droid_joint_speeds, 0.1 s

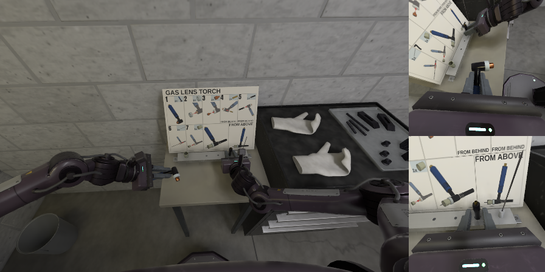R joints 46 45 -102 102 45 -49 -119, 557 -147 37, 90 2 -43, 3 -100 1, 26. L joints 36 73 -59 122 -37 2 -140, 427 117 118, 28 -69 -66, -96 -18 -22, 13. Torso joints 802. Base. Camera 133 -4 650, 66 -4 -75, -6 -100 0

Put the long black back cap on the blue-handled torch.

[0.00, -0.02, -0.02, -0.03, 0.08, 0.03, -0.04, 1.00, 0.00, 0.00, 0.00, 0.00, 0.00, 0.00, 0.00, 1.00, 0.000, 0.000, 0.000, 0.00]
